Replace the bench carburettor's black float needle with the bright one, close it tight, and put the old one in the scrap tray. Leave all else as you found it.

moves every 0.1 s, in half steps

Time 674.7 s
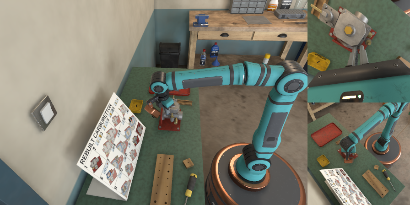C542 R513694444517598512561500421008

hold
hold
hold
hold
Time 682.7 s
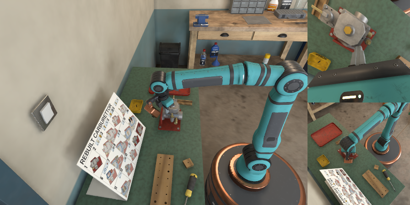C542 R513694444517598512560500420000

hold
hold
hold
hold
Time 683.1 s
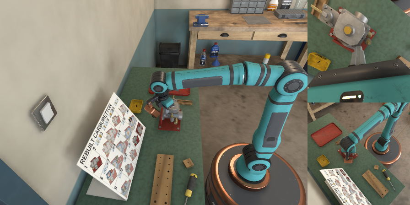C542 R513694444517598512560500420000

hold
hold
hold
R502500502500500500515
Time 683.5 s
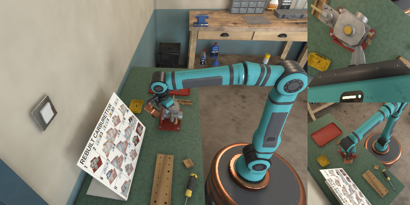C542 R513694444517598512560500420000

R504496502
hold
hold
R502502500
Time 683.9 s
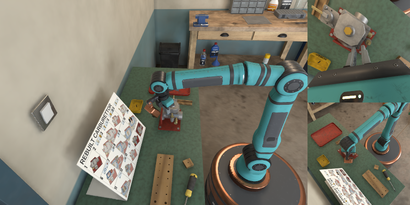C542 R513694444517598512560500420015

R502508500
R504512502
R504510502
hold
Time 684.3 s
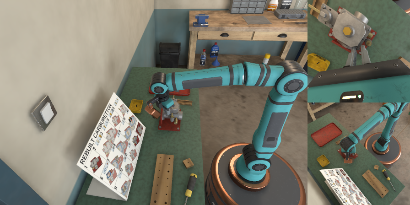C542 R513696444517598512560500420015

hold
hold
hold
hold
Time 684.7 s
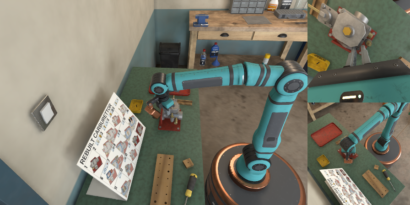C542 R513696444517598512560500420015

hold
hold
hold
hold
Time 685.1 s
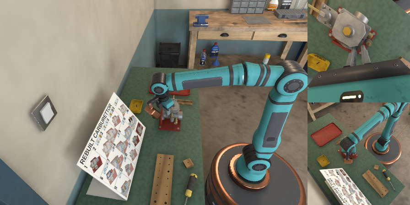C542 R513696444517598512560500420015

hold
hold
hold
hold
hold
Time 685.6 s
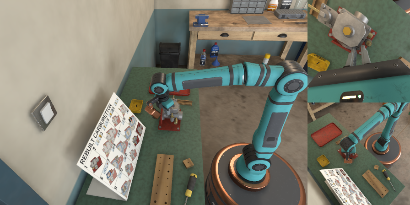C542 R513696444517598512560500420015

hold
hold
hold
hold
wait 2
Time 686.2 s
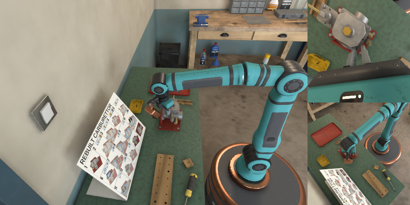C542 R513696444517598512560500420015

hold
hold
hold
hold
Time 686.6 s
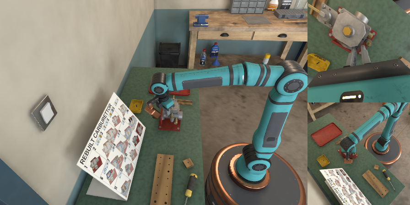C542 R513696444517598512560500420015

hold
hold
hold
R502498502500500500497
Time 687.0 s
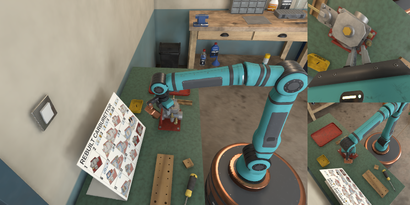C542 R513696444517598512560500420015

hold
R502498502500500500497
hold
R502498500500500500497
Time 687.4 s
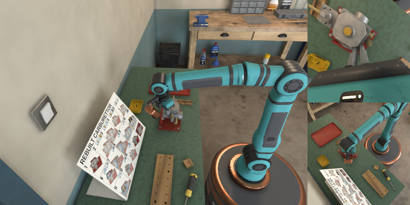C542 R513696444517598512560500420009

hold
hold
hold
hold
hold
